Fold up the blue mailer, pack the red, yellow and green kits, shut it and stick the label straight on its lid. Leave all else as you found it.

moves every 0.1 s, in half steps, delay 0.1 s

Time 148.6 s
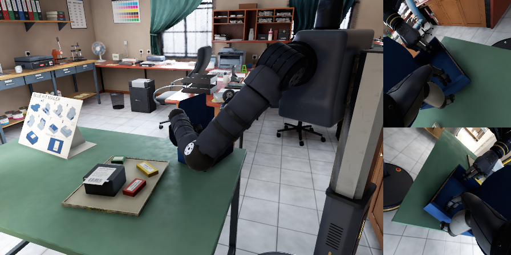C522 R539637551506599509445511417029t515525624i523568625m506569625r490539562l478540556e624588554 L502638504493599492433490426031t515476624i524430625m507431626r490460561l478460555e506590417

R500498500r500501503l500500502 L500498500r500499503l501500504
R500486500 L500486500r500500502
R500470500l500500501 L500470500r500500501
R505456504497506501500t501497500i500503500m500503500 L496458494502494501500t500508500i500492500m500492500
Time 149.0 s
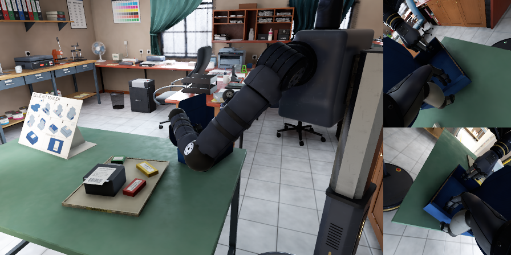C522 R539635551505599509445511417029t514524624i523569625m506569625r491540565l479539559e624587555 L502636504493599492433490426031t515476624i524430625m507430626r490460566l479461559e505590417

R510448511491516500500 L490452484504482502500t500516500i500484500m500484500
R517446521484532502500m500503500 L480456471506466505500t500516500i500485500m500485500
R526452529479546504500t500499500 L472466459510452507500t500510500
R533456535476554505500 L469472451512442508500
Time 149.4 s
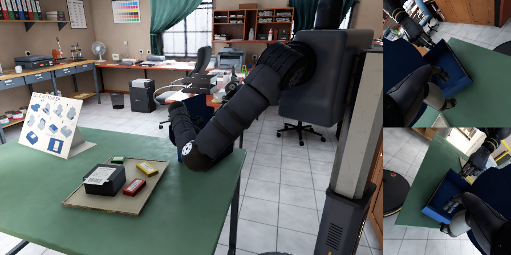C522 R541625554505600500432503427035t515522624i523572625m506572625r491540566l479539560e630587557 L499626500492600495447491415061t515491625i524415626m507415626r490460566l479461559e505588406

R534456535474558504500 L468474448513438510500e532498416
R534456535472560503500 L468474450511438514500e537500427
R534458535472558503500 L465474451509438515500e539502439
R534460537474558504500 L463476455507436514500
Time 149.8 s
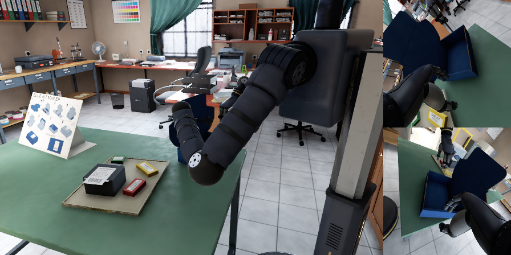C522 R548615561498598480408490463036t515522624i523572625m506572625r491540566l479539560e644588556 L492621490485599499490497401065t515493625i524414626m507414626r490460566l479461559e512587390

R534460537474558504500 L462480459505436513500
R526460534473558506500 L456486467504438515500
R512462532472558505500 L447494476502438516500
R490466531472560503500 L441500484499436517500
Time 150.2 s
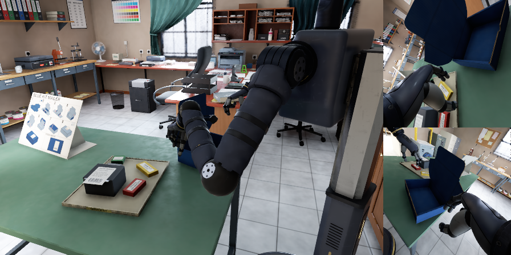C522 R554606568482592465402484507036t515522624i523572625m506572625r491540566l479539560e656589553 L482617481476597494536503407065t515493625i524414626m507414626r490460566l479461559e520592388

R469470530472560503500 L438504487497436516500
R455474526474558504500e470524478 L437506489495438515500
R454474525474558504500 L437504489493438515500
R454472523474558504500 L437506489492440514500
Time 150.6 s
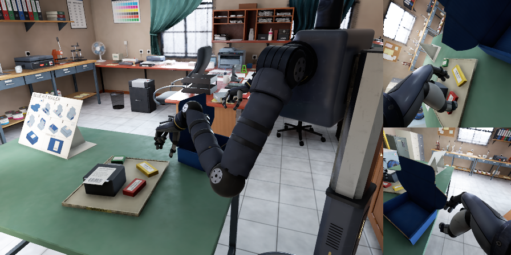C522 R547600574463584459415487551036t515522624i523572625m506572625r491540566l479539560e651594549 L469617478471594480573508433065t515493625i524414626m507414626r490460566l479461559e524599400

R454472523474558504500 L438512487491446511500
R460476519477552503500 L440526482493460510500
R472482514483538503500 L441544475496480505500
R484488506490522502500 L447550472497494501500
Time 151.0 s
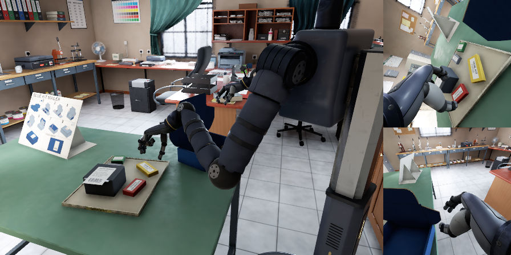C522 R537594579446575463441498581036t515522624i523572625m506572625r491540566l479539560e641597545 L456621473474590466591512461065t515493625i524414626m507414626r490460566l479461559e523601409

L459542475
R500500500 L476528485
R501502503500500500500
hold
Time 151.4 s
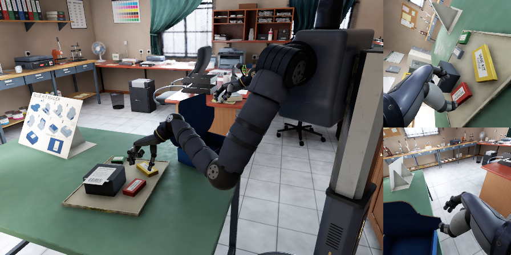C522 R536593579443574464447500585036t515522624i523572625m506572625r491540566l479539560e640598544 L448628469474590465592511462065t515493625i524414626m507414626r490460566l479461559e523600407

R500500500 L500500500
hold
hold
R501500498
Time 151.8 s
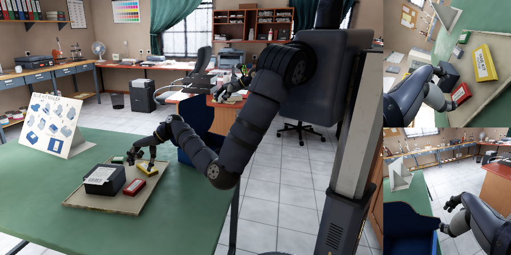C522 R536593579443574464447500585036t515522624i523572625m506572625r491540566l479539560e640598544 L448629469474590465592512462065t515493625i524414626m507414626r490460566l479461559e523600407

R503500497 L503498499
hold
hold
hold
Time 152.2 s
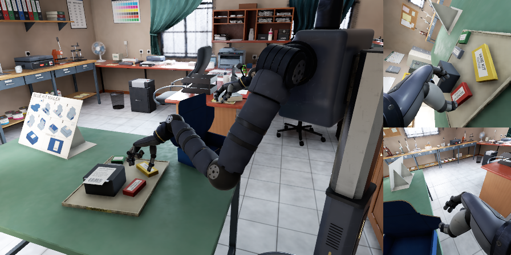C522 R536593579443574464447500585036t515522624i523572625m506572625r491540566l479539560e640598544 L449628469474590465592512462065t515493625i524414626m507414626r490460566l479461559e523600407

L497516492500498500500i500499500m500499500
L493536486
L488554479
L485560476t500496500i500504500m500504500
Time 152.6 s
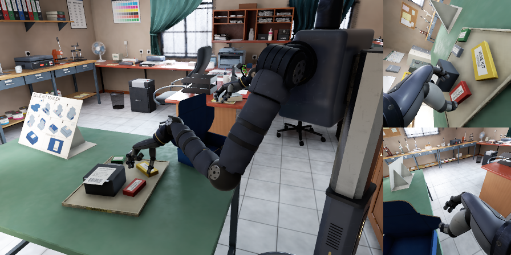C522 R536593579443574464447500585036t515522624i523572625m506572625r491540566l479539560e640598544 L447633467474590465592512463065t515493625i524413626m507413626r490460566l479461559e524600405

L486552478m500505500
L490540484t500496500i500504500m500505500
L493524490t500496500i500504500m500505500
L495512496t500496500i500505500m500506500
